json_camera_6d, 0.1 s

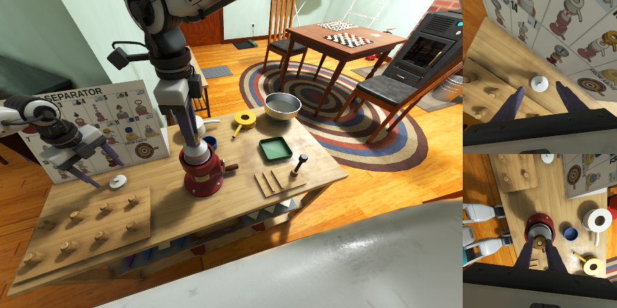R -106 -48 417, 0 63 78, -1 -78 63, 31. L -431 66 539, 0 62 79, 44 -71 56, 85. Base. Head -15 52. Camera 520, 0 -62 -78
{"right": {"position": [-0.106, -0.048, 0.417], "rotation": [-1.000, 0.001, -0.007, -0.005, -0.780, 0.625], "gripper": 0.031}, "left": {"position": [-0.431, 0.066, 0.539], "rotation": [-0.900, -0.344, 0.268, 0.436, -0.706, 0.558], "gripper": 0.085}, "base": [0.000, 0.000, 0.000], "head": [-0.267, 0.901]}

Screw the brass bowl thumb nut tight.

{"right": {"position": [-0.106, -0.048, 0.417], "rotation": [-1.000, 0.001, -0.007, -0.005, -0.786, 0.618], "gripper": 0.042}, "left": {"position": [-0.431, 0.066, 0.539], "rotation": [-0.900, -0.344, 0.268, 0.436, -0.706, 0.558], "gripper": 0.085}, "base": [0.000, 0.000, 0.000], "head": [-0.267, 0.901]}
